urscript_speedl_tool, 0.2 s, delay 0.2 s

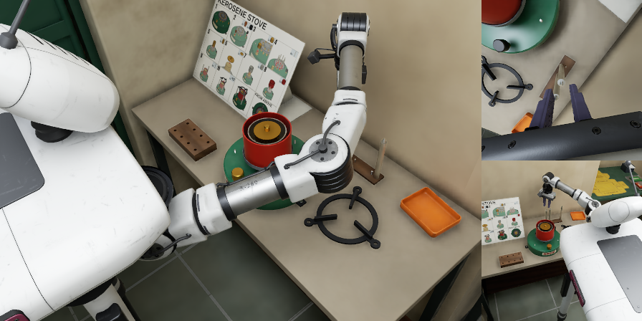R 208 780 907, 0 100 0, 13 0 99, 26. Base. Camera 1773, -6 73 68, 100 8 0

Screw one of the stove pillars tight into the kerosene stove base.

speedl(in_tool([0.000, 0.000, 0.043, 0.00, 0.00, 0.00]), a=5)
rq_move(195)
set_base([0.000, 0.000, 0.00])
